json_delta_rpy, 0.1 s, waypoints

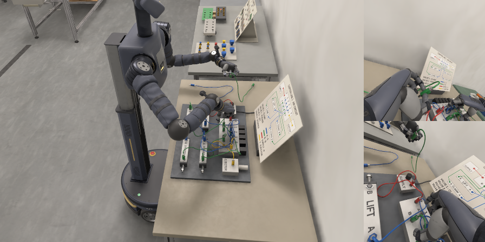R 469 -56 113, 1 6 -100, 70 71 5, 46, tips 15 5 123, 15 89 124, 6 43 74, -10 40 66, -21 39 59. L 483 218 205, 7 -96 -27, -100 -5 -7, 2, tips 18 -34 107, 19 -57 108, 7 -45 63, -10 -43 56, -22 -42 50. Base. Camera 508 -1379 1250, -16 73 -66, 98 17 -4

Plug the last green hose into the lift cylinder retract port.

{"right": {"position": {"x": -0.1, "y": 1.3, "z": 33.9}, "rotation": {"roll": 0.0, "pitch": 0.1, "yaw": 0.0}, "thumb": {"thumb_x": 0.0, "thumb_y": -0.6, "thumb_z": -0.3}, "index": {"index_x": 0.1, "index_y": 0.0, "index_z": 0.1}, "middle": {"middle_x": 0.0, "middle_y": 0.1, "middle_z": -0.6}, "ring": {"ring_x": -0.1, "ring_y": 0.0, "ring_z": 0.1}, "little": {"little_x": 0.6, "little_y": 0.3, "little_z": -0.2}}, "left": {"rotation": {"roll": 0.3, "pitch": 0.2, "yaw": -0.4}, "grip": 0.00, "thumb": {"thumb_x": 1.6, "thumb_y": -8.9, "thumb_z": -4.8}, "index": {"index_x": 1.6, "index_y": 8.2, "index_z": -4.5}, "middle": {"middle_x": 0.0, "middle_y": 0.8, "middle_z": 0.7}, "ring": {"ring_x": -0.9, "ring_y": 0.1, "ring_z": 0.2}, "little": {"little_x": 0.6, "little_y": 0.8, "little_z": 0.6}}, "base": {"forward": 0.4, "left": 0.1, "turn_left": 0.0}}
